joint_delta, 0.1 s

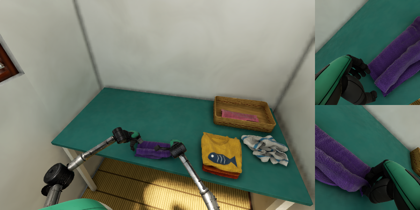R joints 90 29 -58 86 48 -76 37, 696 -80 829, 4 5 -100, 98 20 5, 3, tips 16 42 123, 21 60 125, 4 60 125, -12 55 122, -28 57 109. L joints 96 38 -61 93 54 -87 45, 664 144 862, -3 0 -100, -100 2 3, 44, tips 15 -17 124, 21 -76 125, 4 -77 125, -13 -77 122, -27 -79 110. Torso joints 98. Base. Camera 141 -189 1651, 74 25 -62, 30 -95 -4

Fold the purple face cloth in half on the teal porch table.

R498509505517490513503497t502520491i499487496m500493498r500500500l500499500 L500500500500500500500499t500500500i500500500m500500500r500500500l500500500 B500500500
